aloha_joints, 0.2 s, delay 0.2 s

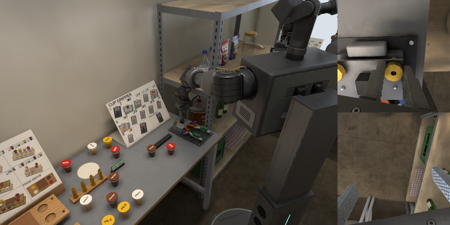R joints 141 44 -121 131 -72 31 -150, 399 -301 477, 0 0 -100, 63 78 0, 110. L joints 75 1 -132 33 -52 23 -27, 641 194 65, 0 1 -100, 28 -96 -1, 25. Torso joints 897. Base. Camera -588 713 983, 79 -27 -55, -33 -95 -1
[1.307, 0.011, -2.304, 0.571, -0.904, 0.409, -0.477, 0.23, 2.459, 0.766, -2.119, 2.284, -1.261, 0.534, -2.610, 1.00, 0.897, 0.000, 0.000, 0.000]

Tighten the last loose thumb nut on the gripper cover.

[1.303, 0.010, -2.289, 0.562, -0.916, 0.401, -0.445, 0.13, 2.459, 0.767, -2.120, 2.284, -1.261, 0.534, -2.611, 1.00, 0.897, 0.000, 0.000, -0.001]
